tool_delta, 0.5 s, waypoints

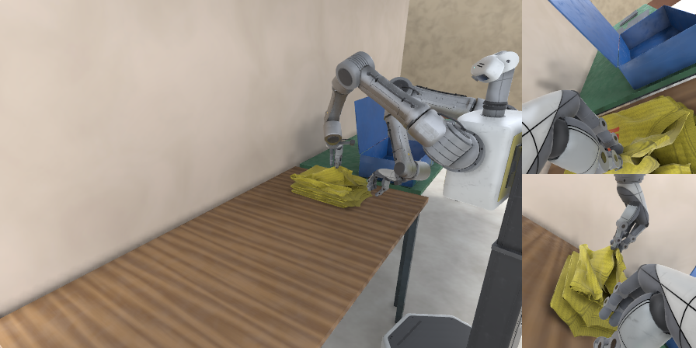R 495 639 1392, -22 92 31, -50 -38 78, 22, tips 15 32 134, 25 69 135, 7 70 135, -12 70 132. L 353 560 1536, 4 99 11, -30 12 -95, 0, tips 17 -42 135, 25 -55 136, 6 -53 135, -11 -52 131. Base. Camera 741, -1 36 93, 100 2 0

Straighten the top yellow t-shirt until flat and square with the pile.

R501497499501499496499t500500500i500500500m500501500r500499500 L514553544500501505500t505461480i494523489m499510494r500500500 B500500500
